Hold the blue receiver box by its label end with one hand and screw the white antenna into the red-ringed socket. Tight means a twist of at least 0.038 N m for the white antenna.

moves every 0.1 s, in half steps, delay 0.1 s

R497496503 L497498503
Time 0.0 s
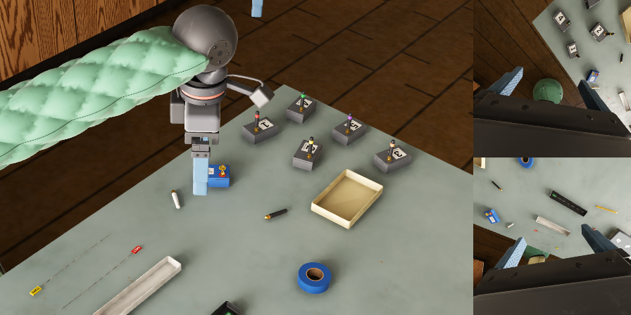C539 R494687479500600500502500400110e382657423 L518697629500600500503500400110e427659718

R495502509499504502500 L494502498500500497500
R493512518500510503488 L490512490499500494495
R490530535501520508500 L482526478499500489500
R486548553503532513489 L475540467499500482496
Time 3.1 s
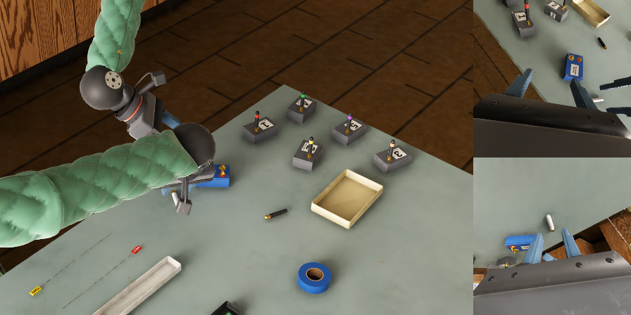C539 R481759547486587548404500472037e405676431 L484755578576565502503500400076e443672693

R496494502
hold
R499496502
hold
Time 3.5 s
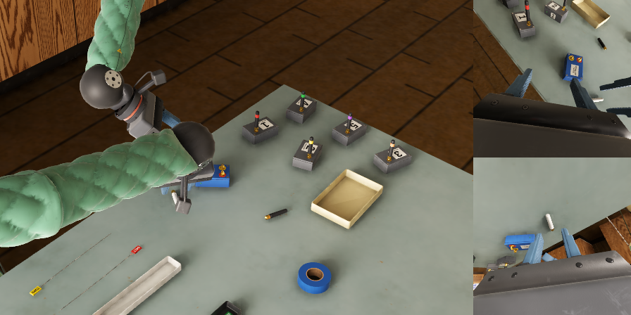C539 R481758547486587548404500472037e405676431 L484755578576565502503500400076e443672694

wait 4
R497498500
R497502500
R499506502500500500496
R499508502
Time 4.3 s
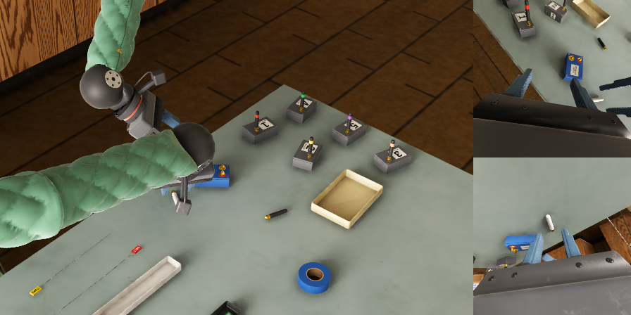C539 R481759547486587548404500472037e405676431 L484755578576565502503500400076e443672694

R497508503500500500494
R496508502
R497508500498500499497
R499508502
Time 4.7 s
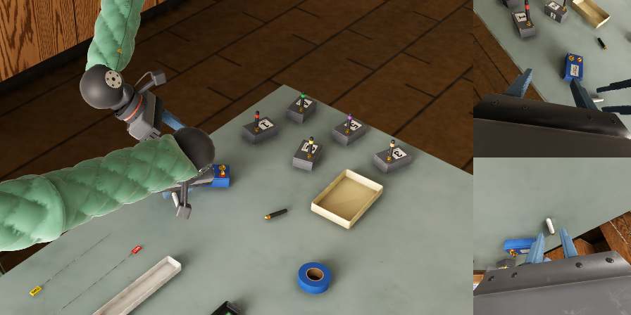C539 R480762547486587548404500472028e406677431 L484755578576565502503500400076e443672694

R499506502
R499508502
R497508500500500500495
R497508500
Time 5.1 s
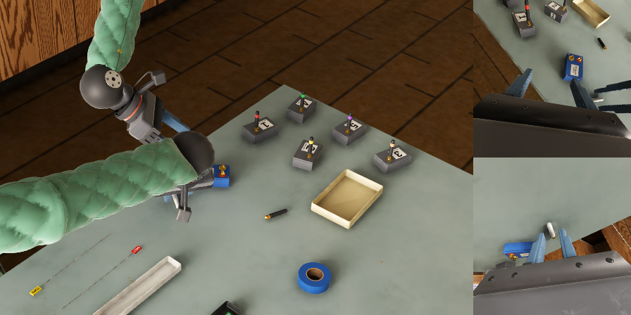C539 R480764547486587548404500472023e406678431 L484755578576565502503500400076e443672694

R499506502
R499504502
R499502502
hold
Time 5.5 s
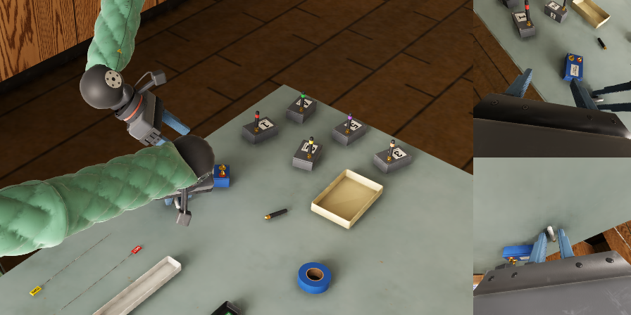C539 R481766547486587548404500472023e407679431 L484755578576565502503500400076e443672694

hold
R497496503500500500477
hold
hold
hold
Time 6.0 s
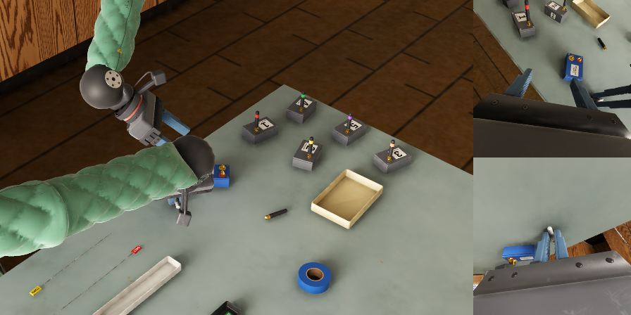C539 R481766547486587548404500472008e407679432 L484755578576565502503500400076e443672694

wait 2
R497488500
R499478502e507490508
R500466503496502499500e508482512
R503456505487502497500e514468521
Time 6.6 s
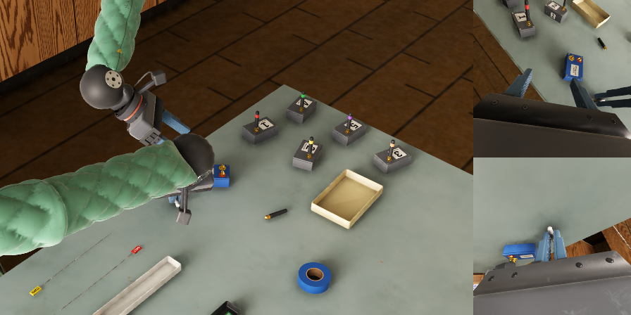C539 R481763547486587548404500472007e406677432 L484755578576565502503500400076e443672694

R509446508477504494500e521446538
R515442510465506492500e530434552
R521444512453508491500e543436568
R526450516446508487500e552428588
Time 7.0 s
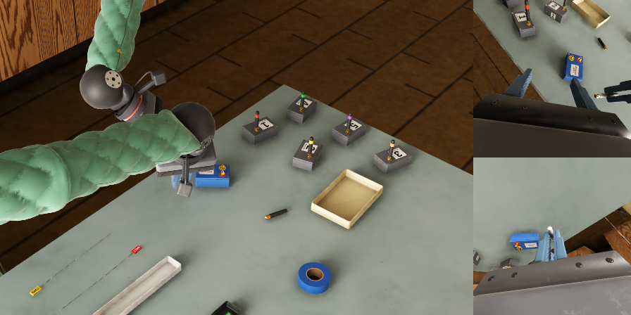C539 R483753548492595530403499475007e410663441 L484755578576565502503500400076e443672694

R529456518442508486500e559434602
R529460521439510487500e565446611
R529468521438510488500
R529474521438510491500e568458632
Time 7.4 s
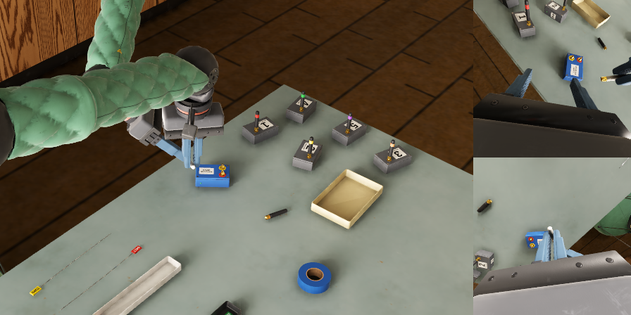C539 R490744552502599488402499483007e421648463 L484755578576565502503500400076e443672693

R528482523439510492500e571484629
R528490523439510492500 L498498499
R528498523439508492500 L501498493
R528502525440508495500 L505498484
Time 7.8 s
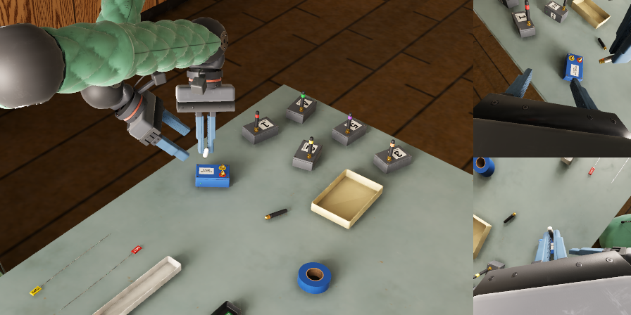C539 R496741556505584447400499490007e432642492 L485755578576565502503500400076e443672692

R526510526441508496500 L512500469e512510466
R525516523448508497500 L520502457501502498500e515512456
R519522515461506497500 L521502452e515514456
R510524510473504499500 L518502455e513514462
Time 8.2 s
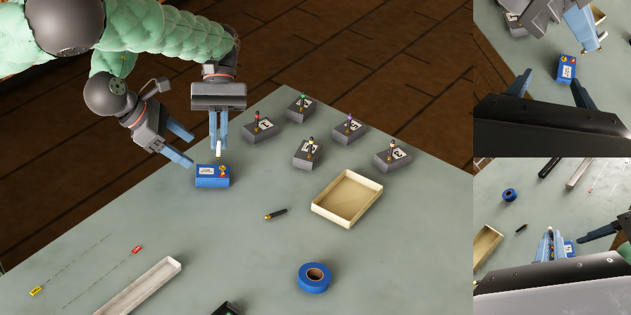C539 R502744561503557418400500497007e441645519 L488756571577564502502500400076e446672684

R503522505483502499500 L512500466
R500518503 L506498479
R499512502 L502496491
hold
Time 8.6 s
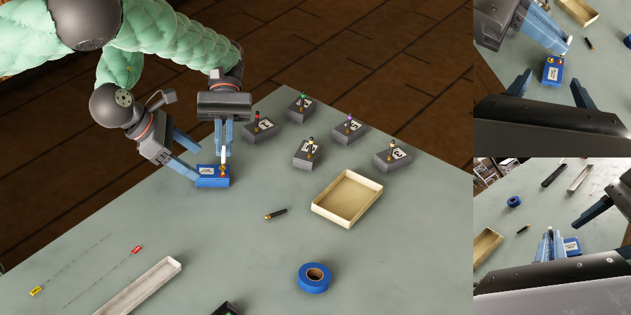C539 R504749562502548412400500498007e443649526 L491757565577564502502500400076e447673680

R497500500
L499498502
hold
hold
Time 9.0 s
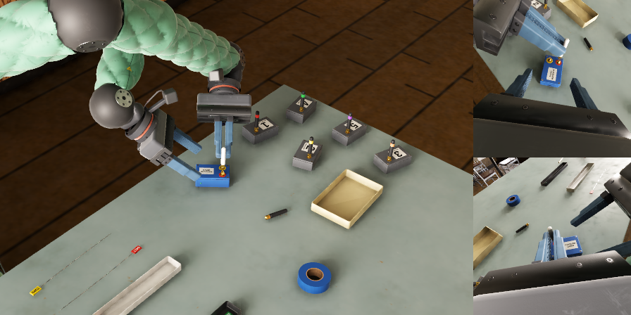C539 R504750562502548412400500498007e443649525 L491756565577564502502500400076e447673680

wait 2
R498498499 L498498499
L497498497
hold
R497498500
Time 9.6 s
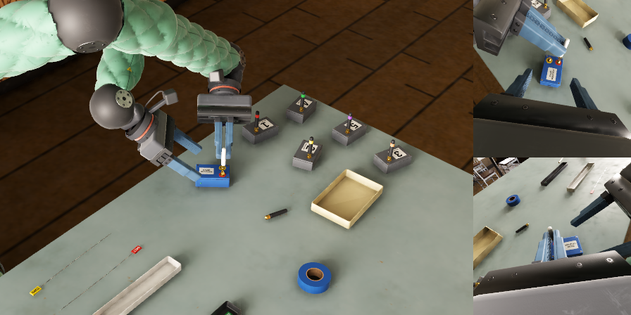C539 R504750562502548412400500498007e443649525 L491757564577564502502500400076e447673679

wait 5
L499498502500500500496
L502502501
L504504501500500500495
L504506501
